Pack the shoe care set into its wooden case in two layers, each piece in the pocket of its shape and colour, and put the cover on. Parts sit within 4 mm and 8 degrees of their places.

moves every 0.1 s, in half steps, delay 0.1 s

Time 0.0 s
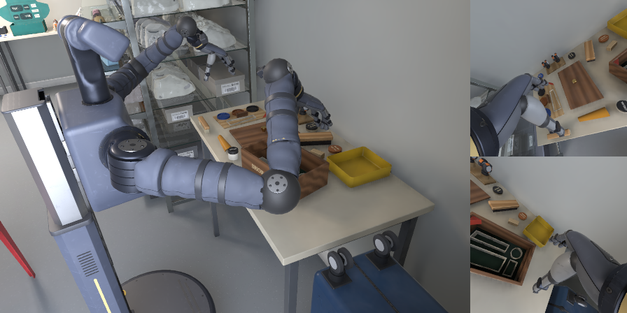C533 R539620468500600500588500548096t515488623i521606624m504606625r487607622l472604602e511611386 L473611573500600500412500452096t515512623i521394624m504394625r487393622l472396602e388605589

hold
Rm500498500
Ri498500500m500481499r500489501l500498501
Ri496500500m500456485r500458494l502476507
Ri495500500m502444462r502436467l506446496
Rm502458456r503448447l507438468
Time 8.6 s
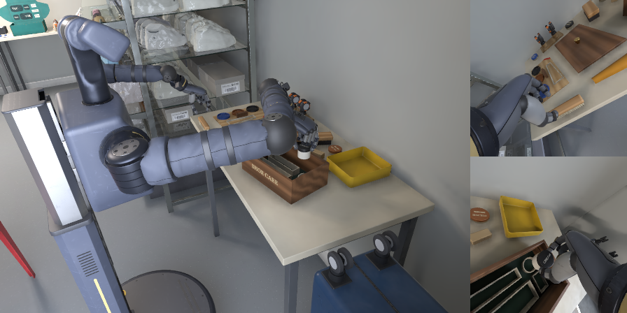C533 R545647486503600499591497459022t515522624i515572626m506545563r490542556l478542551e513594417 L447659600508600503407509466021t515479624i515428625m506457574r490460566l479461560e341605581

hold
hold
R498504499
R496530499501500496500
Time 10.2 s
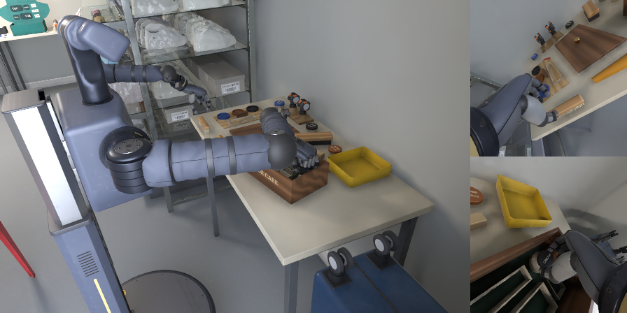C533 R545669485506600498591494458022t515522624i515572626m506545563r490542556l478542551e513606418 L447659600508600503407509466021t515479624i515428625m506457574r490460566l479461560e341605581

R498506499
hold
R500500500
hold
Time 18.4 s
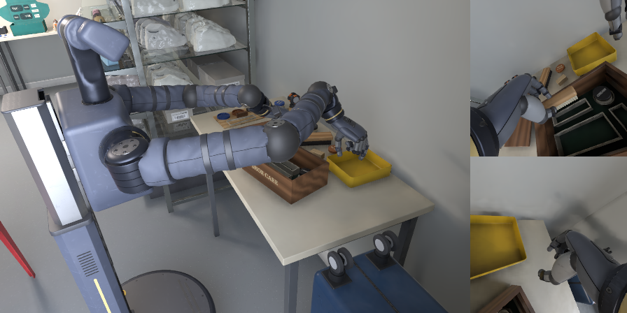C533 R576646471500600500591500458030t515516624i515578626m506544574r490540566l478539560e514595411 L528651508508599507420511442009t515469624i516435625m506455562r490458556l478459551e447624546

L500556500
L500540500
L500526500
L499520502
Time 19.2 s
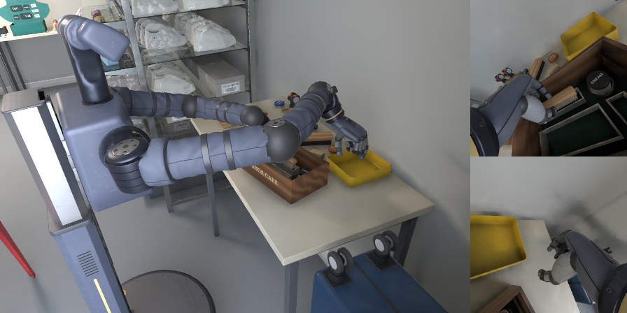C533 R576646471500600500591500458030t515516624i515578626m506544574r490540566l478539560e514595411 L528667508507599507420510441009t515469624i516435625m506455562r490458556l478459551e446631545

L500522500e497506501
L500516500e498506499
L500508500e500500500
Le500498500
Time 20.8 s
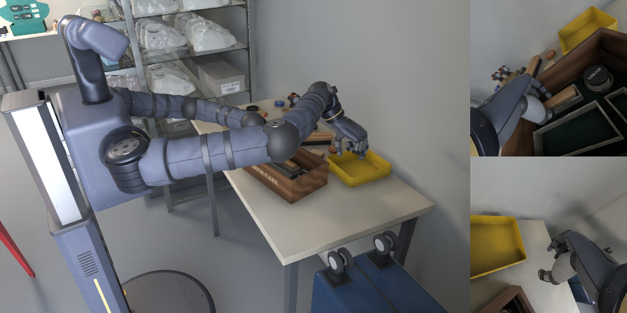C533 R576646471500600500591500458030t515516624i515578626m506544574r490540566l478539560e514595411 L528671508507599507420510441013t515472624i516432625m506455562r490458556l478459551e445632545

L500460500i500501500
L498432499t500502500m500501502r500501501l500501501
L498418499i499500500m500501505r500501502l500501504
L500422500t500502500m500501506r500501506l500501503
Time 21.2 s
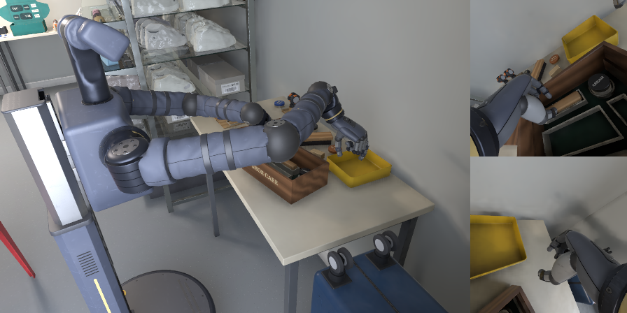C533 R576646471500600500591500458030t515516624i515578626m506544574r490540566l478539560e514595411 L528658508507599507420510441013t515473624i516433625m506456564r490459557l478459553e447626546

L500440500m500500506l501502504e510464501
L500464500t500501500m500500503l501501505
L500484500m500500502r500500502
L500494500m500500502r500500502l500500502
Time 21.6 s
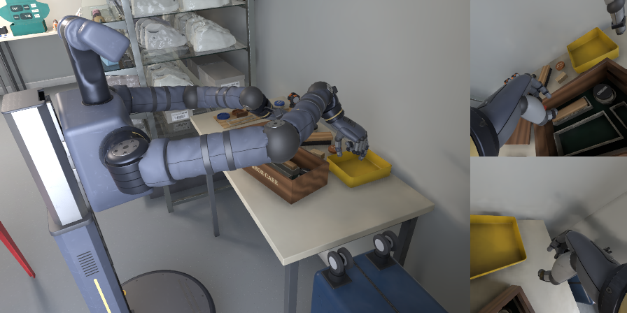C533 R576646471500600500591500458030t515516624i515578626m506544574r490540566l478539560e513596411 L528649508507599507420510441015t515474624i516432625m507456570r490459563l479461558e448621546

Lr500500502l500500501
Lm500500502r500500502
Lm500500502r500500502
B500500499
Lm500500502 B503500493
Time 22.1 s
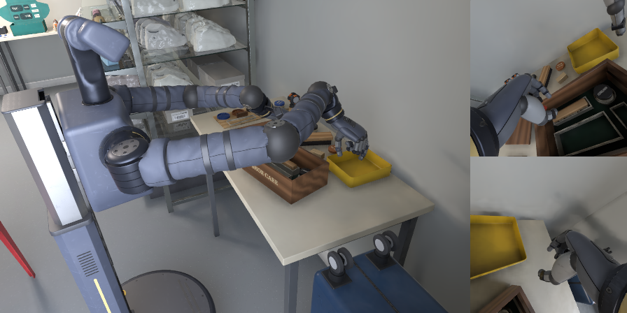C533 R576646471500600500591500458030t515516624i515578626m506544574r490540566l478539560e513596411 L528648508507599507420510441015t515474624i516433625m507456573r490460566l478461559e448621546

B507500480
R503500497 B512500464
R504502495 L504502495 B517499451
R502502494 B521499441
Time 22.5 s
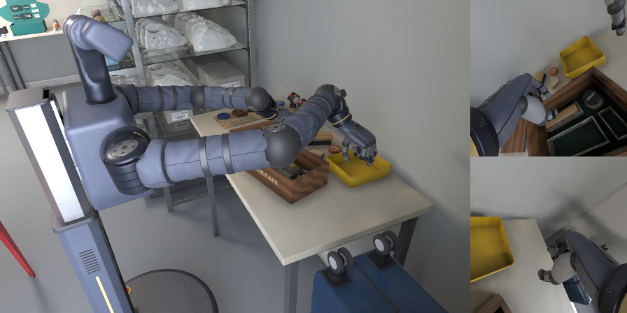C533 R582645455501600500586499449030t515516624i515578626m506544574r490540566l478539560e514596401 L538648496508599506414510449015t515474624i516433625m507456574r490460566l478461559e462621542

R501502496 B524499435
R501500498 B526498430
L500500500 B526498427
B525498430
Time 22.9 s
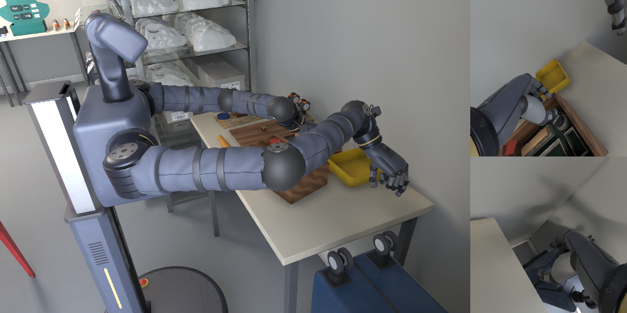C533 R589646418500600500573499432030t515516624i515578626m506544574r490540566l478539560e511596379 L555649468509599505406510469015t515474624i516433625m507456574r490460566l478461559e490621528

B524499435
B521499442
B518499450
B514499462
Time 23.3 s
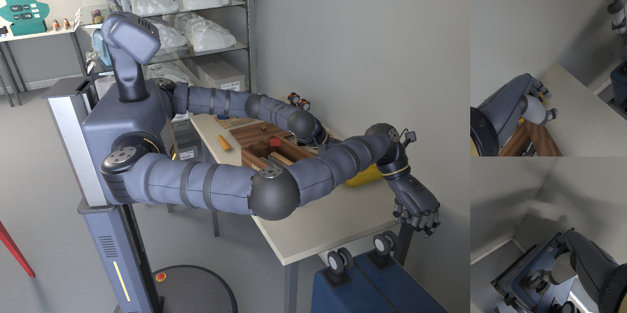C533 R589646386500600500560500420030t515516624i515578626m506544574r490540566l478539560e505596362 L564649441510599503401510486015t515474624i516433625m507456574r490460566l478461559e512621512

R499498504 B509500477
L499498504 B503500491
R499496508500500500500 L497498508
R498496506
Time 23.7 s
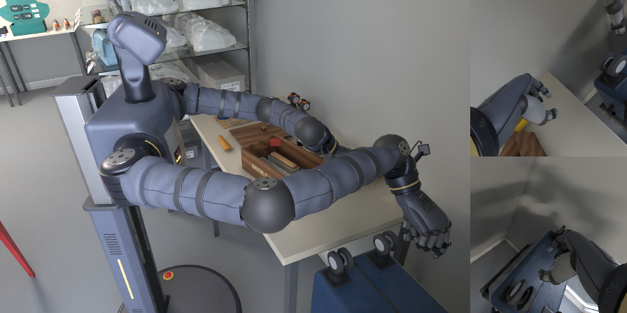C533 R588646379500600500557500418030t515516624i515578626m506544574r490540566l478539560e503596359 L566649435510599503401510491015t515474624i516433625m507456574r490460566l478461559e516621508

hold
hold
hold
hold
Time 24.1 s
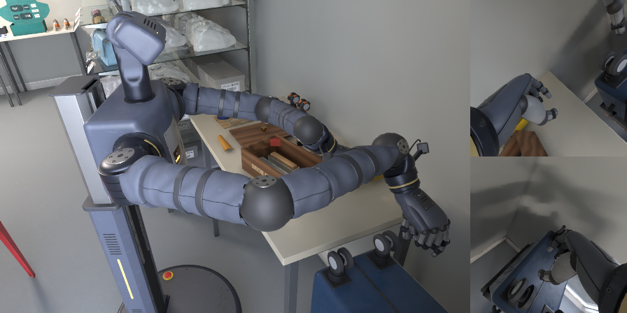C533 R588646379500600500557500418030t515516624i515578626m506544574r490540566l478539560e503596359 L566649435510599503401510490015t515474624i516433625m507456574r490460566l478461559e516621508

L499498502
hold
hold
L499498527500494500500t500505500i499495500
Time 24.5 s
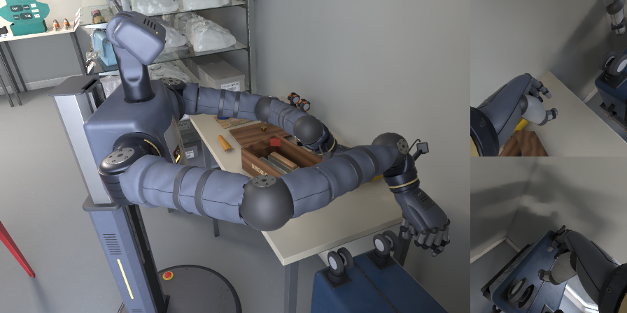C533 R588646379500600500557500418030t515516624i515578626m506544574r490540566l478539560e503596359 L566649435510599503401510490015t515474624i516433625m507456574r490460566l478461559e516621508

L498496556499488502500t500506500i499494500
L498496583499484504500t500505500e498504558
L499496599499480504500i500498500e498484577
L499496605499478502500e494480582
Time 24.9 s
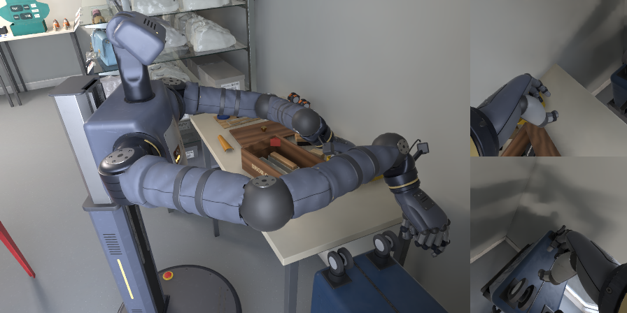C533 R588646379500600500557500418030t515516624i515578626m506544574r490540566l478539560e503596359 L565648452508600503403508479023t515480624i515427625m507456574r490460566l478461559e516621521

L499498605499476504500e487494578
L499500605499476504500e482500574
L499502605499478504500
L497504604499478504500
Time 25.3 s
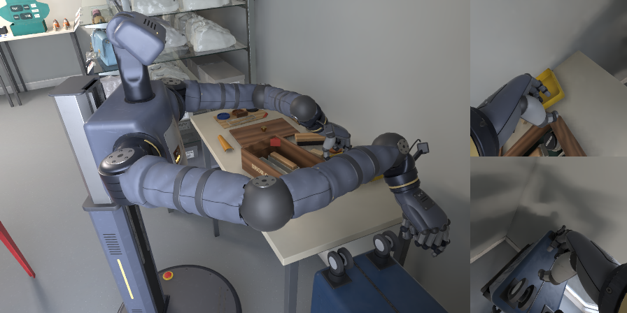C533 R588646379500600500557500418030t515516624i515578626m506544574r490540566l478539560e503596359 L565648475505600503408506462023t515480624i515427625m507456574r490460566l478461559e512620538

L497506604499478504500
L500508603499478504500
L500512603499478504500
L500516603499478502500e463498561
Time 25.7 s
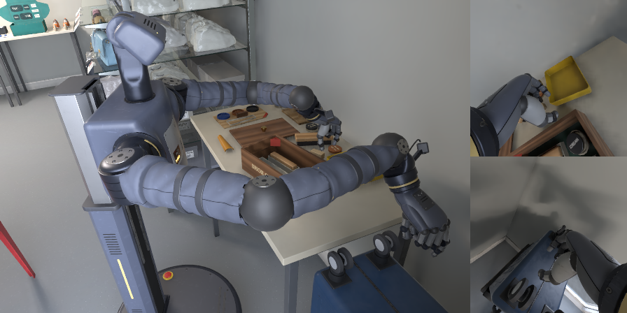C533 R588646379500600500557500418030t515516624i515578626m506544574r490540566l478539560e503596359 L564650498502600502415503447023t515480624i515427625m507456574r490460566l478461559e504622553

L498522602499478502500
L498530601499478504500
L499538592497478503500
L498540569497482501500
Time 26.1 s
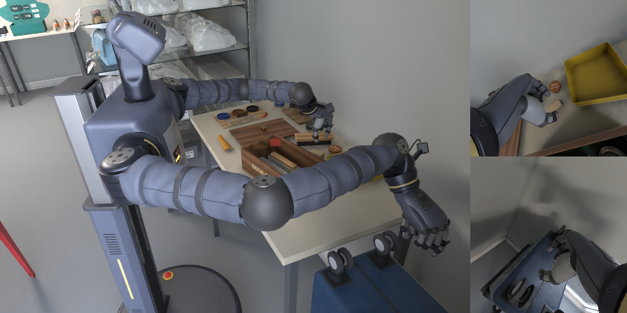C533 R588646379500600500557500418030t515516624i515578626m506544574r490540566l478539560e503596359 L564656520500600500425500433023t515480624i515427625m507456574r490460566l478461559e495623565

L499536542500488500500
L500524519500492500500
L499514508
hold
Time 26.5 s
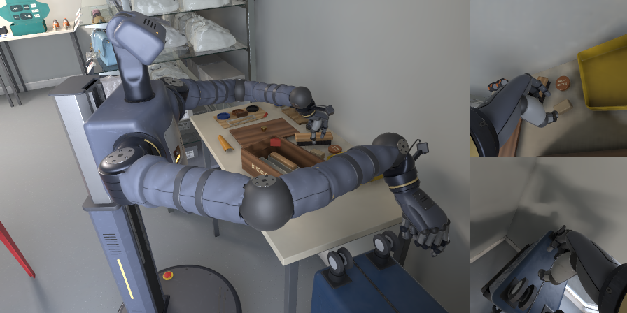C533 R588646379500600500557500418030t515516624i515578626m506544574r490540566l478539560e503596359 L564662526500600500430500429023t515480624i515427625m507456574r490460566l478461559e492626567

hold
hold
L503530497
L504560493
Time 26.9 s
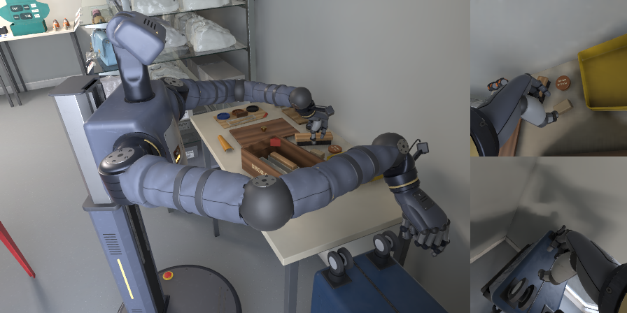C533 R588646379500600500557500418030t515516624i515578626m506544574r490540566l478539560e503596359 L564664526500600500430500429023t515480624i515427625m507456574r490460566l478461559e491627567

L503562497502500501500e497518495
L502546501
L500528500
L498514499
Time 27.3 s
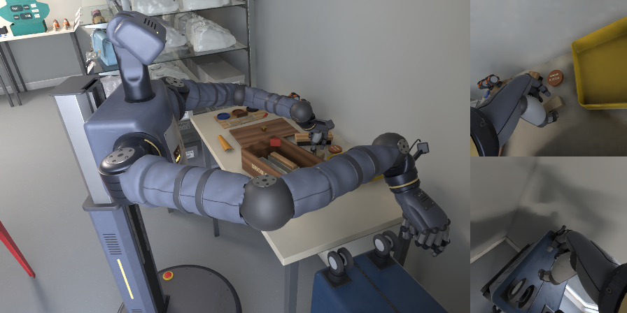C533 R588646379500600500557500418030t515516624i515578626m506544574r490540566l478539560e503596359 L564675525500600501430500429023t515480624i515427625m507456574r490460566l478461559e491630566

L498504499
hold
L500500500
hold
Lt500496500i500504500
Lt500495500i500505500
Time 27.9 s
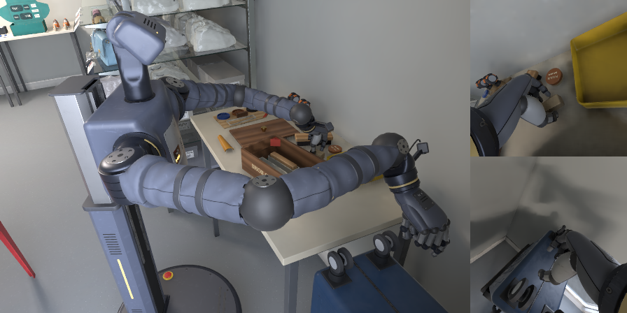C533 R588646379500600500557500418030t515516624i515578626m506544574r490540566l478539560e503596359 L564676525500600501430500429022t515479624i515427625m507456574r490460566l478461559e491630566

Lt500495500i500505500
Lt500496500i500506500
Lt500496500i500505500
Li500506500
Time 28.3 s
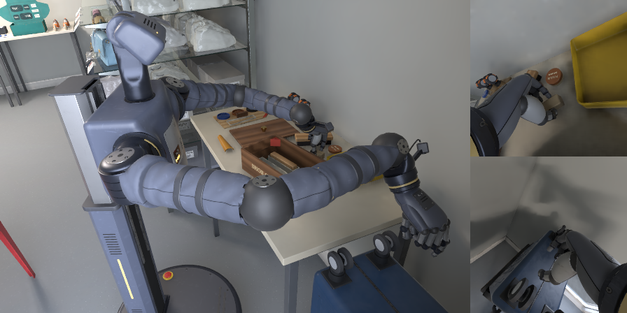C533 R588646379500600500557500418030t515516624i515578626m506544574r490540566l478539560e503596359 L564676525500600501430500429014t515474624i515434626m507456574r490460566l478461559e491630566

Lt500499500i500501500
Lt501495499i501506498
Lt501489497i502512496m500500497r500500497l501499498
Lt501484496i502516495
L500496500m500500497r500500497l501499497
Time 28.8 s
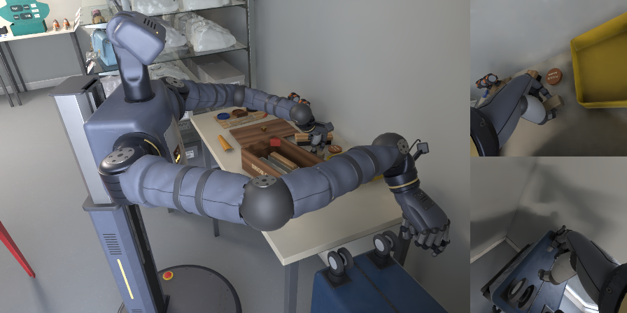C533 R588646379500600500557500418030t515516624i515578626m506544574r490540566l478539560e503596359 L564676525500600501430500429011t515473624i515436625m507456573r490459564l479460558e491630566

L498482499500502500500m500500497r500500497
L499466497500508500500m500500497l500500498
L497456497501518498500m500500497r500500497l500500498
L494454494501526498500
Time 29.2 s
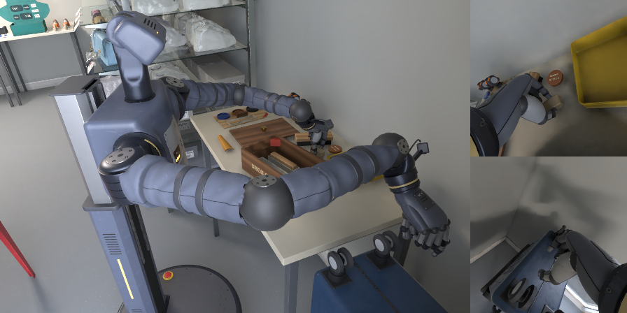C533 R588646379500600500557500418030t515516624i515578626m506544574r490540566l478539560e503596359 L564671525500600501427501432011t515472624i515437625m507456569r490459561l479460555e490628568

L493452489501532498500m500500497r500499497l500499498
L490450486501536498500
L485450480501536498500
L485452476501536498500m500500497r500499498l500499498e487476519
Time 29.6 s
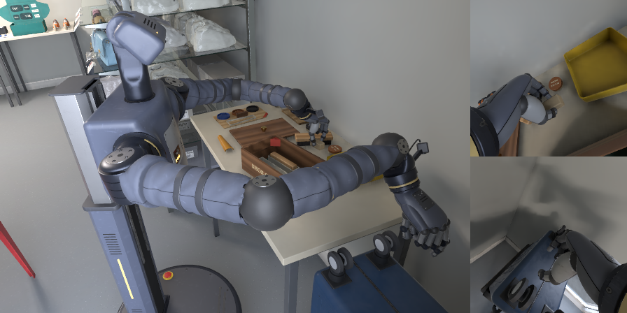C533 R588646379500600500557500418030t515516624i515578626m506544574r490540566l478539560e503596359 L562660522502600501412502452011t515472624i515437625m507456566r490459558l478459553e487624572

L482458473501536498500e488476517
L478462470501536498500
L476466465500536500500m500499499r499499499l500500499
L475470462500536500500
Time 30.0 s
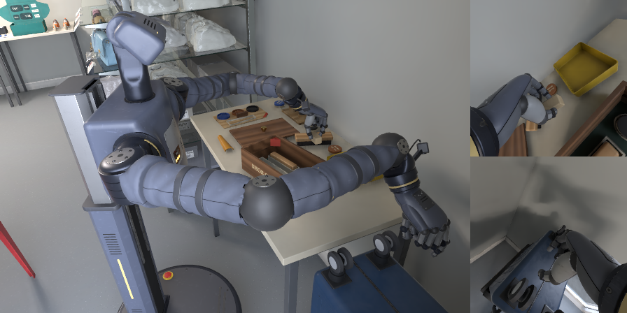C533 R588646379500600500557500418030t515516624i515578626m506544574r490540566l478539560e503596359 L558651516504600501403504478011t515472624i515437625m507456563r490458557l478458551e485619575

L475474460499536497500
L474478458499536497500
L470482456499536497500
L470486456499536497500
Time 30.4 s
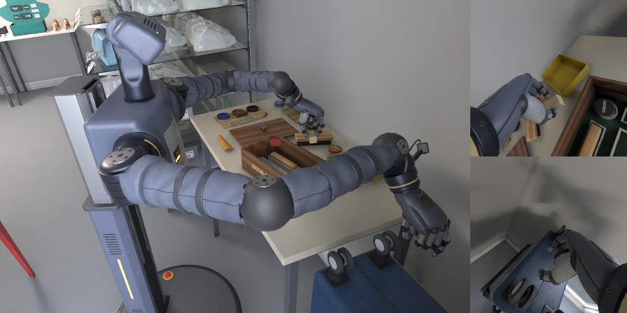C533 R588646379500600500557500418030t515516624i515578626m506544574r490540566l478539560e503596359 L552646507505600500400505505011t515472624i515437625m507455563r490457556l478458551e484618576

L472490457498536499500
L470494456500536500500
L471498455499536497500
L471500455499536497500
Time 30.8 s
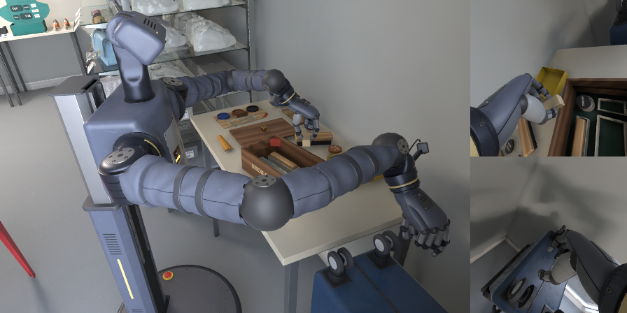C533 R588646379500600500557500418030t515516624i515578626m506544574r490540566l478539560e503596359 L546644497506600498406507532011t515472624i515437625m507455563r490457556l478458551e484619576

L470502456498536499500
L470504456498536499500e503500499
L471508455498536499500e505502497
L471510455499536497500
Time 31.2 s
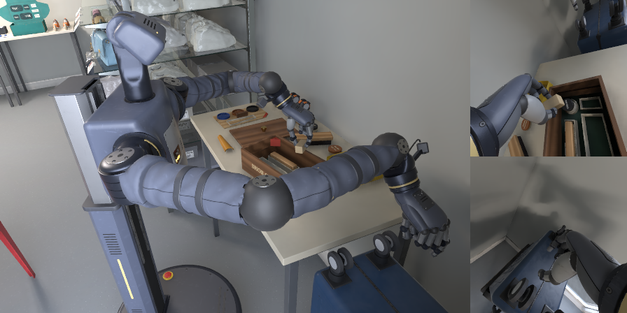C533 R588646379500600500557500418030t515516624i515578626m506544574r490540566l478539560e503595359 L540645487507600495418508557011t515472624i515437625m507455563r490457556l478458551e485619575

L470514456498536499500
L473516460498534499500
L479514468498528499500
L485512476498522499500
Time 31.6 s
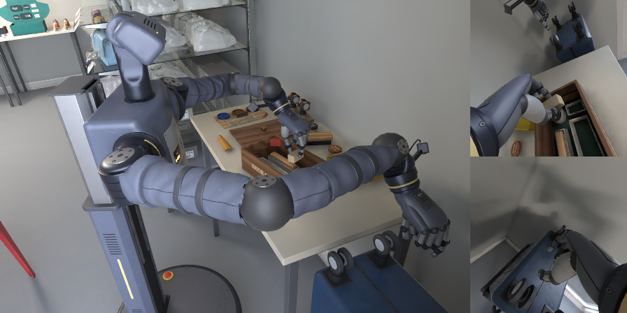C533 R588646379500600500557500418030t515516624i515578626m506544574r490540566l478539560e503596359 L534648478506600492436510576011t515472624i515437625m507455563r490457556l478458551e487622573

L492508487498512499500
L497504495500504500500
L498500499500502500500
hold
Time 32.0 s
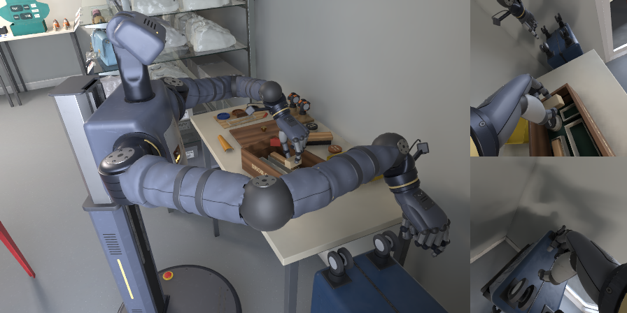C533 R588646379500600500557500418030t515516624i515578626m506544574r490540566l478539560e503596359 L532649475506599491443510581011t515472624i515437625m507455563r490457556l478458551e488622572

hold
hold
L496530499497500497500
L495562496496500494500t501484495
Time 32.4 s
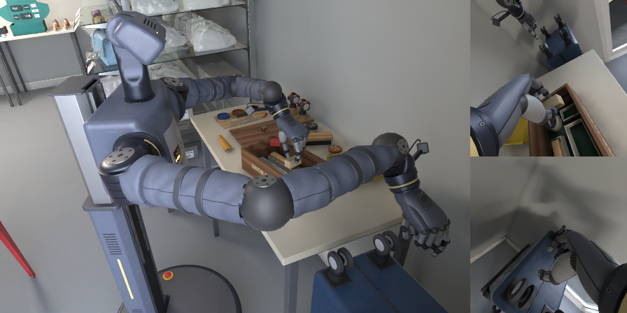C533 R588646379500600500557500418030t515516624i515578626m506544574r490540566l478539560e503596359 L532652475507599490443512581011t515472624i515437625m507455563r490457556l478458551e487624572

L496570499
L498564499
L500548500
L500532500
